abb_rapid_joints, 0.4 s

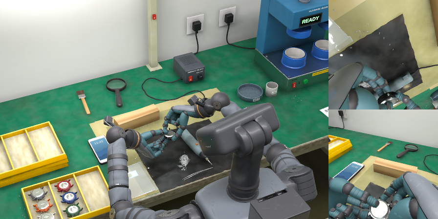R joints 57 25 -35 86 61 -71 37, 562 -35 96, -8 57 -82, 99 17 2, 28, tips 16 14 125, 15 69 125, 7 45 65, -10 42 58, -22 41 53. L joints 52 14 -24 71 74 -86 128, 558 -15 89, 16 -99 -1, 0 -1 100, 14, tips 16 -32 124, 24 -61 126, 7 -61 125, -9 -40 63, -21 -39 57. Torso joints 568. Camera -718 567 1337, 71 -32 -63, -42 -91 0
T_ROB_R: MoveAbsJ [56.7,25.3,-34.8,85.8,61.1,-71.2,37.5], vmax, fine, tool0;
T_ROB_R: g_MoveTo 27.8;
T_ROB_R: Set_thumb [15.8,13.9,124.8];
T_ROB_R: Set_index [14.6,68.7,125.5];
T_ROB_R: Set_middle [6.5,44.6,64.9];
T_ROB_R: Set_ring [-9.9,42.1,57.8];
T_ROB_R: Set_little [-21.7,41.0,52.8];
T_ROB_L: MoveAbsJ [52.3,13.8,-23.7,71.4,74.3,-85.9,127.6], vmax, fine, tool0;
T_ROB_L: g_MoveTo 13.9;
T_ROB_L: Set_thumb [15.7,-32.4,124.4];
T_ROB_L: Set_index [23.9,-61.3,125.6];
T_ROB_L: Set_middle [6.5,-61.3,125.4];
T_ROB_L: Set_ring [-9.5,-40.2,62.9];
T_ROB_L: Set_little [-21.1,-39.3,56.9];
Set_torso [568.2];

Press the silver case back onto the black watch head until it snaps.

T_ROB_R: MoveAbsJ [56.7,25.3,-34.9,85.8,61.1,-71.2,37.5], vmax, fine, tool0;
T_ROB_R: g_MoveTo 12.7;
T_ROB_R: Set_thumb [16.1,20.7,124.5];
T_ROB_R: Set_index [15.4,62.3,124.3];
T_ROB_R: Set_middle [6.5,44.6,64.5];
T_ROB_R: Set_ring [-10.0,42.1,57.4];
T_ROB_R: Set_little [-21.4,41.0,53.1];
T_ROB_L: MoveAbsJ [52.6,14.1,-25.5,71.8,75.2,-84.5,128.5], vmax, fine, tool0;
T_ROB_L: g_MoveTo 10.8;
T_ROB_L: Set_thumb [16.2,-34.4,123.2];
T_ROB_L: Set_index [23.6,-60.0,125.3];
T_ROB_L: Set_middle [6.4,-60.0,125.4];
T_ROB_L: Set_ring [-9.6,-40.3,62.7];
T_ROB_L: Set_little [-20.6,-39.3,57.5];
